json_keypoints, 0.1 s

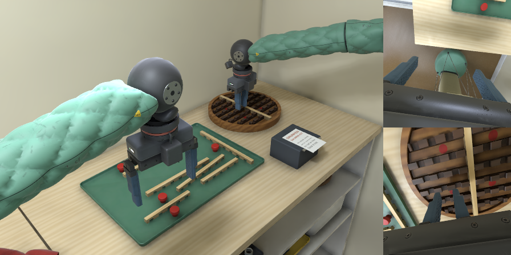R 930 -409 75, 0 0 -100, 12 -99 0, 23. L 506 181 298, 0 0 -100, 0 -100 0, 110. Camera 32 442 769, 69 -48 -54, -59 -81 -4
{"right": {"points": [929.5, -408.5, 195.2, 927.4, -387.5, 75.2, 932.5, -430.3, 75.3]}, "left": {"points": [506.5, 180.6, 417.5, 506.3, 115.8, 297.4, 506.2, 245.8, 297.7]}}

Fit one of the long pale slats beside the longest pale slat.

{"right": {"points": [889.7, -352.0, 195.8, 887.8, -331.1, 75.7, 892.5, -373.8, 75.9]}, "left": {"points": [506.4, 181.0, 417.5, 506.3, 116.2, 297.4, 506.2, 246.2, 297.6]}}
